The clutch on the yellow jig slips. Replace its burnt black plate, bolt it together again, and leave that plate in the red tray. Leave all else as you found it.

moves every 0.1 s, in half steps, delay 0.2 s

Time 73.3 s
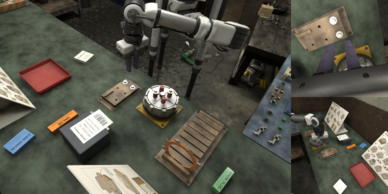C547 R497623397500600500581500558022e585584405

R597498430500564500500e565494541
R596502433499564498500e554502535
R586512441499558498500e545496534
R569524452499548498500e535504525
R540530470499528498500e522510513
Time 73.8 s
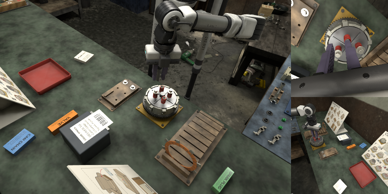C547 R522620380500600500600500506022e602582415

R515532488500510500478
R502524499500502500500
hold
hold
hold
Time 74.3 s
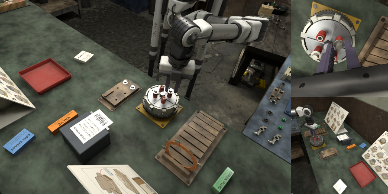C547 R532627373500600501599500483022e608585418

hold
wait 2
R499500498500452500500
R497500499500406500500
R500500500498384501500
R500500500498382501500
